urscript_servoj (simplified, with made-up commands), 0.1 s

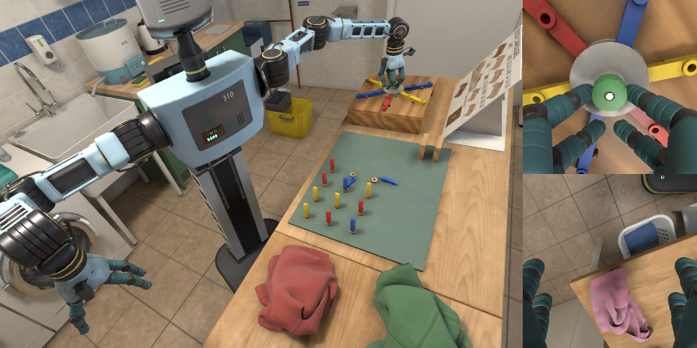R joints -54 85 72 114 -86 107 110, 361 -440 258, 0 0 -100, 0 100 0, 112, tips 19 -66 131, 19 66 131, -19 66 131, -19 -66 131. L joints 85 115 -98 63 -82 80 -73, 143 752 125, 0 0 -100, 94 -35 0, 25, tips 19 20 131, 19 -21 132, -19 -12 129, -19 11 129. Torso joints 724. Base. Camera 802 -257 776, -66 32 -68, 58 79 -19
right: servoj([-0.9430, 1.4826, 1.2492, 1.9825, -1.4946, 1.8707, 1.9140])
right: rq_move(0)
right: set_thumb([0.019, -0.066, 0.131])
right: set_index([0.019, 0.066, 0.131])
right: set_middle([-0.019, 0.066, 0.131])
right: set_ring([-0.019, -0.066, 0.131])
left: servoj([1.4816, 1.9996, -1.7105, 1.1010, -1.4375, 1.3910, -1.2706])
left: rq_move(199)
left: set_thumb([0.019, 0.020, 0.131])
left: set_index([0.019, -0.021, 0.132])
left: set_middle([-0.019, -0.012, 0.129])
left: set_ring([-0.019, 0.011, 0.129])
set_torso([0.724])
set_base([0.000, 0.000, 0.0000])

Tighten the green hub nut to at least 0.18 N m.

left: servoj([1.4819, 1.9985, -1.7105, 1.0981, -1.4374, 1.3921, -1.2938])
left: rq_move(237)
left: set_thumb([0.019, -0.007, 0.117])
left: set_index([0.019, 0.020, 0.106])
left: set_middle([-0.019, 0.018, 0.109])
left: set_ring([-0.019, -0.019, 0.108])
set_base([0.000, 0.000, -0.0002])
